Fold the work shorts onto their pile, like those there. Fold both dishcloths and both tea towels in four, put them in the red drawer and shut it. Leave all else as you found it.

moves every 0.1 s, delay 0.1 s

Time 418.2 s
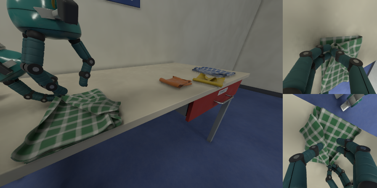C526 R463519305500600500453500412031t500475646i512524647m488524647e538453300 L425536322541588525575452546000t500511646i512495647m488497647e364455249 E500526

R521500525500485500500
R519501523500485500500
R518504521500484500500
R516508519501484500500
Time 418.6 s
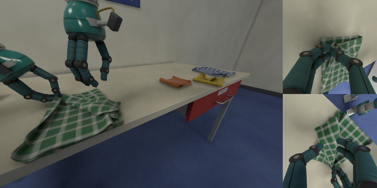C526 R472519316500600500475500403031t500475646i512524647m488524647e546454302 L425536322541588525575452546000t500511646i512495647m488497647e364455249 E500526

R515510518501486500500
R511510513500489500500
R506507508500493500500
R502504503500496500500
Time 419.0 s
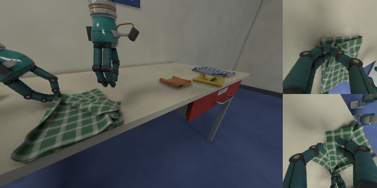C526 R478523322500600500494500400031t500475646i512524647m488524647e549457303 L425536322541588525575452546000t500511646i512495647m488497647e364455249 E500526

hold
hold
R500499500
hold
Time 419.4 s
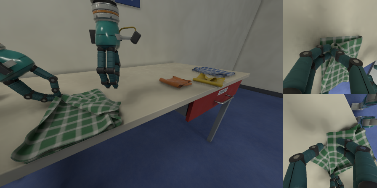C526 R478524323500600500496500400031t500475646i512524647m488524647e550457303 L425536322541588525575452546000t500511646i512495647m488497647e364455249 E500526

hold
R501500500500504500500
R501501500499508500500
R502502501498512500500
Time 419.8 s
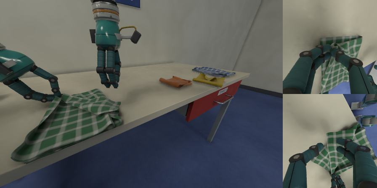C526 R478524323500600500492500400031t500475646i512524647m488524647e550457303 L425536322541588525575452546000t500511646i512495647m488497647e364455249 E500526

R502503501498515501500
R503504502498517501500
R503505501498517501500
R502506501498516501500
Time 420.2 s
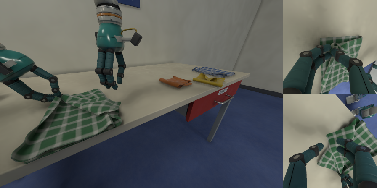C526 R479525323498600497466496406031t500475646i512524647m488524647e551459303 L425536322541588525575452546000t500511646i512495647m488497647e364455249 E500526

R502507501498516501500
R502509501498517501500
R501510501498517501500
R501511501497516501500
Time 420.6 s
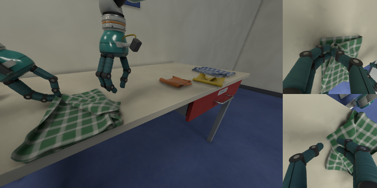C526 R480529324495600495443493418031t500475646i512524647m488524647e553461303 L425536322541588525575452546000t500511646i512495647m488497647e364455249 E500526

R501513501497515501500
R500518500499512501500
R500521500500507500500
R500519499499503500500
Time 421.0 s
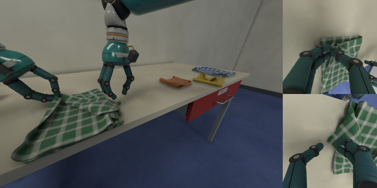C526 R480537324493600493430491429031t500475646i512524647m488524647e553465303 L425536322541588525575452546000t500511646i512495647m488497647e364455249 E500526

R500513500
R500507500
R500502500
hold
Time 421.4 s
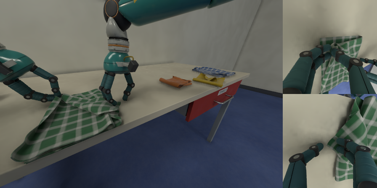C526 R480540324493600493429490430031t500476646i512524647m488524647e553467303 L425536322541588526575452546000t500511646i512495647m488497647e364455249 E500526

Rt500499500
Rt500504500i500495500m500496500
R499501499499500501500t500505500i500494500m500495500
R497501498498500502500t500505500i500494500m500495500
R497500498498500502500t500505500i500494500m500495500
R497500497498500502500t500505500i500494500m500495500
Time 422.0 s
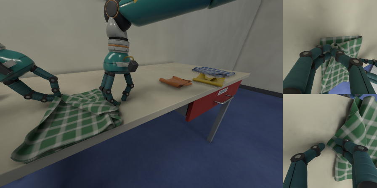C526 R480540323492599491429488430021t500480645i512518647m488519647e553468303 L425536322541588525575452546000t500511646i512495647m488497647e364455249 E500526

R498501498498500502500t500505500i500494500m500495500
R498501498499500502500t500505500i500494500m500495500
R498501498499500502500t500505500i500494499m500495500
R498501498498500502500t500504500i500494499m500495500
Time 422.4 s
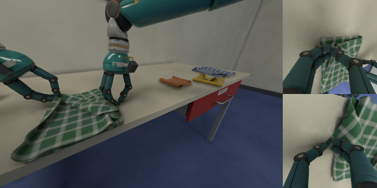C526 R478540322489599489430485430008t500487645i512511647m488513647e554469303 L425536322541588525575452546000t500511646i512495647m488497647e364455249 E500526

R498500498498500502500t500504500i500494500m500495500
R498500498498500502500t500504500m500495500
Rt500504500i500495500m500495500
Rt500504500i500495500m500495500
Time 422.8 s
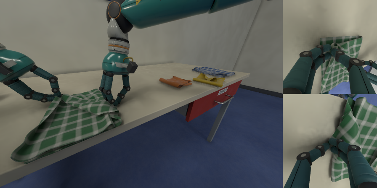C526 R478541321486598486430481431000t500492645i512505647m488507647e554470303 L425536322541588525575452546000t500511646i512495647m488497647e364455249 E500526

Rt500504500m500494500
Rt500505500m500495500
Rt500504500m500498500
Rt500505498i500494498m500495498
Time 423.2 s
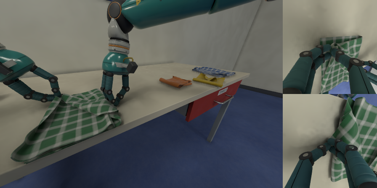C526 R478540321486598486430480431000t500494646i512503648m488503648e555470303 L425536322541588526575452546000t500511646i512495647m488497647e364455249 E500526

Rt500509495i500491496m500492496
Rt500512494i500490495m500490495
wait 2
R500500500501500499500t500510495
R501498501502500498500t500504497i500498497m500498498
R502497502502500498500t500491499i500511499m500511499
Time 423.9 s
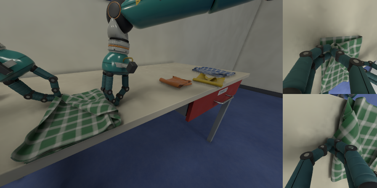C526 R478540321487598487430482431000t500496646i512501647m488502647e554470303 L425536322541588525575452546000t500511646i512495647m488497647e364455249 E500526

R502498502502500497500t500483500i500521500m500517500
R502498502503500497500t500481501
R502498502503500497500i500513501m500514501
R502498501502500498500i500506500
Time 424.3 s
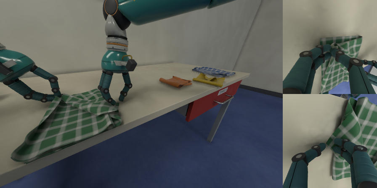C526 R479539322491599491429487430023t500479646i512520647m488517647e553468303 L425536322541588525575452546000t500511646i512495647m488497647e364455249 E500526

R501498501502500498500m500505500
R502497502503500497500t500499500
R501497502503500497500
R501498501502500498500
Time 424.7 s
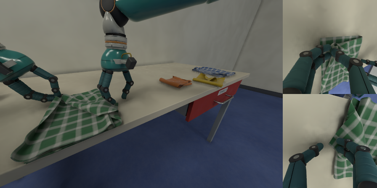C526 R480538323495600496429494430031t500475646i512524647m488524647e552465303 L425536322541588525575452546000t500511646i512495647m488497647e364455249 E500526

R502498501502500498500
hold
hold
hold
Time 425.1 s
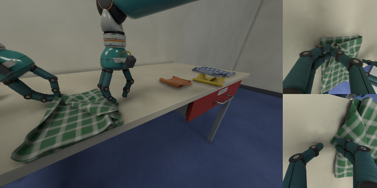C526 R480537324497600497429496430031t500475646i512524647m488524647e552464303 L425536322541588525575452546000t500511646i512495647m488497647e364455249 E500526

R498500499
R495500497499499500500
R495499497499498501500
R496500498499498501500
R498504498499499501500
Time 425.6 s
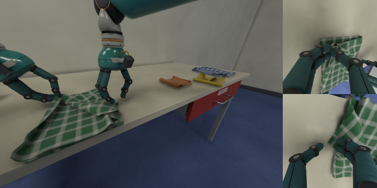C526 R479537323497600497430495429031t500475646i512524647m488524647e551465303 L425536322541588525575452546000t500511646i512495647m488497647e364455249 E500526

R499508499499500501500
R500508500
R500506500
R500503500
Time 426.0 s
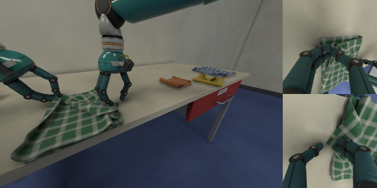C526 R478540322495600495431493428032t500475646i512524647m488524647e550467303 L425536322541588525575452546000t500511646i512495647m488497647e364455249 E500526

hold
hold
R500502500501500499500
R500503500503500497500
hold
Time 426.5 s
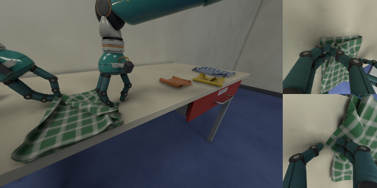C526 R478541322497600497430495428031t500476645i512524647m488524647e549466303 L425536322541588526575452546000t500511646i512495647m488497647e364455249 E500526

hold
Rt500499500
hold
R500502500t500504500i500496500m500496500
R499502499i500495500m500495500
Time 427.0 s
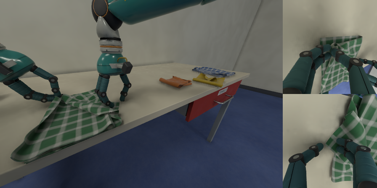C526 R478541322498600498430497428030t500476645i512523647m488523647e549466303 L425536322541588525575452546000t500511646i512495647m488497647e364455249 E500526

R498502498t500505500i500495500m500495500
R498502497t500505500i500495500m500495500
R498502497t500505500i500495500m500495500
R498503498t500505500i500495500m500495500
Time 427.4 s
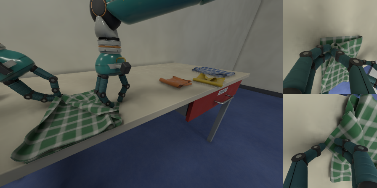C526 R477541321498600498430497428019t500482645i512518647m488518646e549466303 L425536322541588525575452546000t500511646i512495647m488497647e364455249 E500526

R498503498t500505500i500495500m500495500
R498502498t500505500i500496500m500496500
R498503498t500505500i500496500m500496500
R498503498t500505500i500496500m500496500
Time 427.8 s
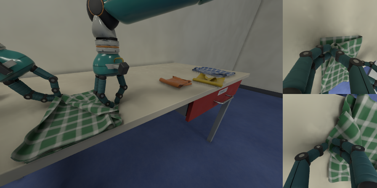C526 R476541320498600498430497428006t500488645i512512646m488512646e548466303 L425536322541588525575452546000t500511646i512495647m488497647e364455249 E500526

R498503498t500505500i500496500
R499503498t500505500i500496501m500497501
R499503498t500505500i500496501m500496501
R499503498t500506499i500495500m500496500
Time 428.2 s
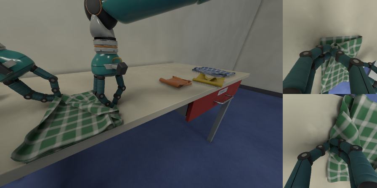C526 R475541320498600498430497428001t500491646i512509647m488509647e547466303 L425536322541588526575452546000t500511646i512495647m488497647e364455249 E500526

Rt500502499i500494500m500494500
Ri500493499m500494499
Ri500498499m500493499
Rt500506498i500497499m500497499
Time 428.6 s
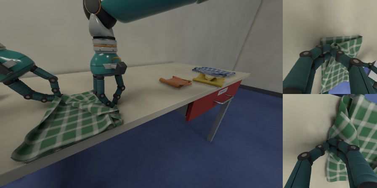C526 R475540319498600498430497428000t500489647i512505647m488506647e547466303 L425536322541588526575452546000t500511646i512495647m488497647e364455249 E500526

Rt500511496i500494497m500495497
Rt500514494i500491496m500492496
Rt500514494i500491496m500491496
hold
R500501499
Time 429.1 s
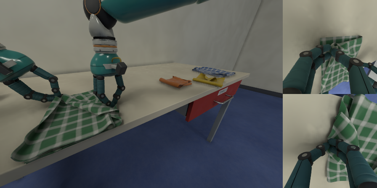C526 R475540319498600498430497428000t500491647i512505647m488506647e547466303 L425536322541588525575452546000t500511646i512495647m488497647e364455249 E500526

R500496499
R500488498501500499500
R499480497
R497477495501500498500
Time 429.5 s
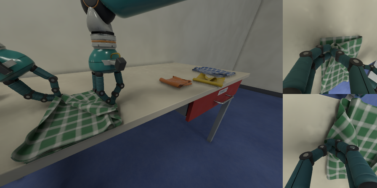C526 R475536318499600499430499428000t500496645i512502646m488502645e547463303 L425536322541588526575452546000t500511646i512495647m488497647e364455249 E500526

R495477493502500497500
R493478491503499497500
R490478488503498497500t500506497i500496498m500497498
R487480485503498497500
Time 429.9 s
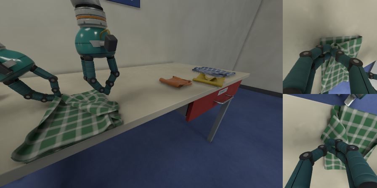C526 R472525315503600503432504427000t500496645i512502646m488502645e543456302 L425536322541588525575452546000t500511646i512495647m488497647e364455249 E500526

R486484483503499497500
R486490482503499497500m500496499
R486497481504498497500t500501500i500499500m500500501
R486501480504497496500
